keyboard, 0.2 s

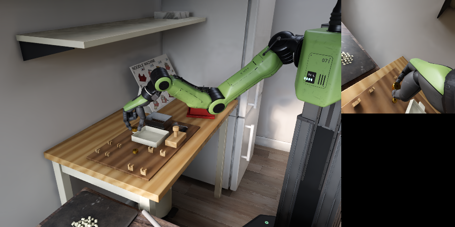R -142 474 917, -1 100 0, -99 -1 16, 10, tips 15 28 124, 15 62 125, 6 45 62, -11 43 56. Base. Camera 1467, 0 41 91, 100 0 0

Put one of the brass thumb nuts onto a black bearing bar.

> x10 B -54 0 -0.4
